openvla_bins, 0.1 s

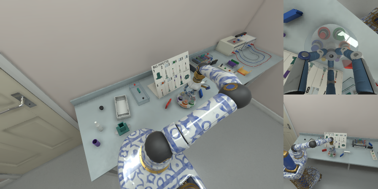R 386 -6 875, 1 62 78, -86 41 -32, 26, tips 0 -19 145, 19 11 146, -19 11 146. Base. Camera 1596, 0 -62 -78

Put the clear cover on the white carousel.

128 129 130 128 128 128 20 128 128 128 128 128 128 128 128 128 128 128 128
